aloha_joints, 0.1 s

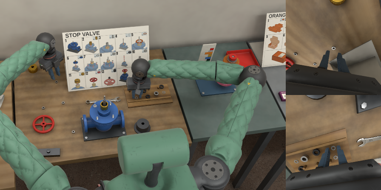R joints 92 48 -101 114 -93 81 -106, 705 -180 808, 0 1 -100, 14 99 1, 23. L joints 98 34 -109 78 -68 80 -107, 900 188 834, -17 -12 -98, 56 -83 0, 25. Torso joints 545. Base. Camera -459 309 2437, 56 -25 -79, -29 -95 10
[1.717, 0.586, -1.908, 1.358, -1.192, 1.396, -1.859, 0.23, 1.611, 0.829, -1.760, 1.985, -1.615, 1.406, -1.845, 0.21, 0.545, 0.000, 0.000, 0.000]

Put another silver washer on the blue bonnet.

[1.717, 0.587, -1.908, 1.359, -1.192, 1.396, -1.859, 0.23, 1.605, 0.829, -1.762, 1.984, -1.623, 1.401, -1.845, 0.21, 0.545, 0.000, 0.000, 0.000]
